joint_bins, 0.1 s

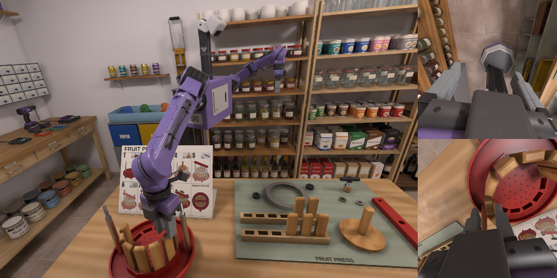R joints 128 36 -60 71 55 -70 27, 311 -733 179, 0 0 -100, -100 -1 0, 29. L joints 159 75 49 121 -15 -132 104, 375 320 382, 0 0 -100, 22 -97 0, 94. Torso joints 835. Base. Camera 642 -1009 625, -48 78 -40, 87 49 -7

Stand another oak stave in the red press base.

128 125 132 127 125 128 120 79 128 128 128 128 128 128 128 255 128 128 128 128
